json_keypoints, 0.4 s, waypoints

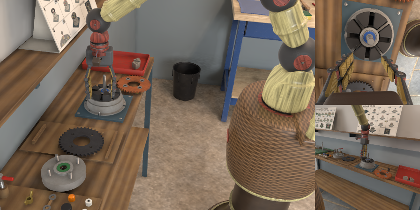R 688 43 103, -1 1 -100, -99 -17 0, 72. Base. Camera 373 1166 800, 7 -84 -54, -99 -12 6
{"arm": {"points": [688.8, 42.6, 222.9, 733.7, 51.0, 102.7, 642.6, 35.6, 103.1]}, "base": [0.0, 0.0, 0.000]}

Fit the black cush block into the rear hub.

{"arm": {"points": [689.3, 42.6, 212.2, 730.7, 50.4, 92.1, 646.9, 36.2, 92.4]}}
